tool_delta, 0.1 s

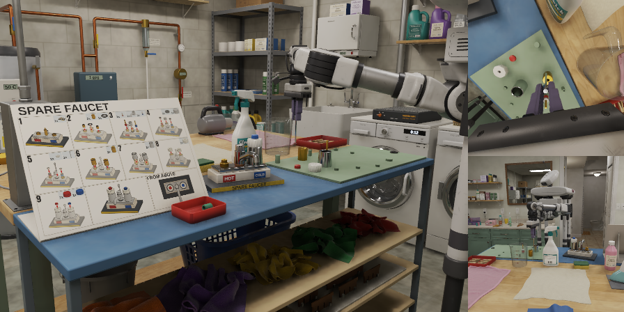R 231 176 1519, 0 100 -1, -42 0 91, 11. Base. Camera 1208, 0 21 98, 100 -1 0

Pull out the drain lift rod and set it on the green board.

R452523507500500500489 B500500500
